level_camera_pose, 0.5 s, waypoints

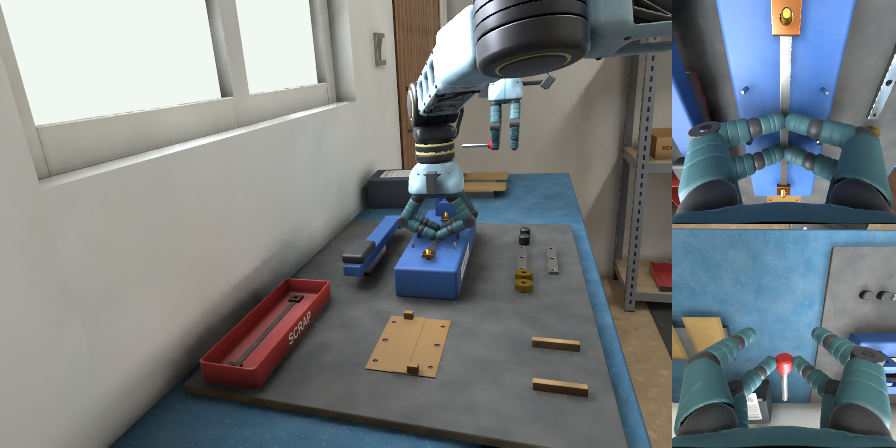R 339 172 1012, 0 100 0, -35 0 -94, 57, tips 19 -37 131, 19 37 131, -19 16 131, -19 -16 131. L 140 279 740, 0 100 -2, 94 -1 -35, 0, tips 19 8 108, 19 -7 108, -19 -7 108, -19 7 108. Base. Camera 336, -3 30 95, 99 10 0
R585543503500600500465500406057t500500500i500500500m500500500r500500500 L535570435500600498594499465000t500500500i500500500m500500500r500500500 B500500500

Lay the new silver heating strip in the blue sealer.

R585543503500600500464500407057m500483493r500517493 L535570435500600498594499465024t500514501i500484501m500484501r500515501
